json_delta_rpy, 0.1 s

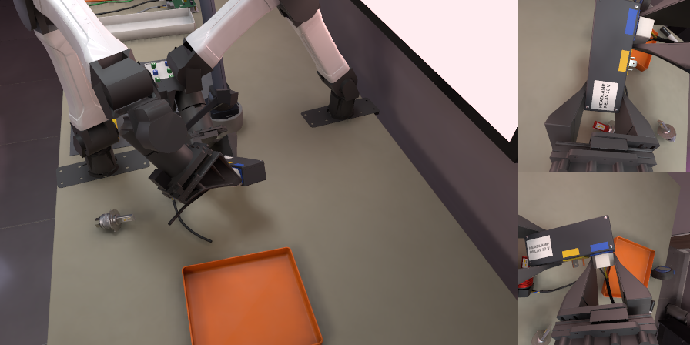R 332 -83 144, 28 54 -79, 83 28 49, 32. L 257 -73 93, 79 6 -61, 20 -97 17, 48. Camera 878 -241 699, -67 26 -69, 36 93 1

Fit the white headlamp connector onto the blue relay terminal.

{"right": {"position": {"x": -0.7, "y": 1.7, "z": -1.5}, "rotation": {"roll": 1.1, "pitch": 0.1, "yaw": -0.3}, "grip": 0.29}, "left": {"position": {"x": -0.8, "y": 3.2, "z": -1.0}, "rotation": {"roll": 1.5, "pitch": 0.2, "yaw": -0.1}, "grip": 0.50}}
